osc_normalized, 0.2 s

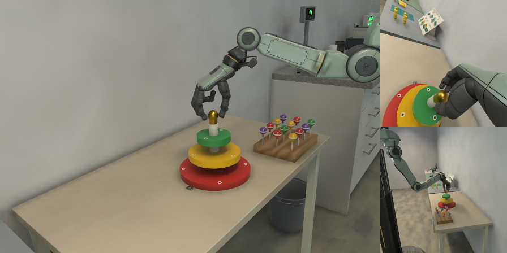R 537 426 220, 1 -1 -100, 54 84 0, 39, tips 19 27 149, 31 85 150, 8 86 150, -13 48 80. Camera -224 1068 547, 76 -55 -35, -60 -80 -6

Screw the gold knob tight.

[-0.005, 0.000, 0.003, 0.000, 0.001, 0.409, 0.31, 0.000, 0.000, 0.000, 0.000, 0.000, 0.000, 0.000, 0.000, 0.000, 0.000, 0.000, 0.000]
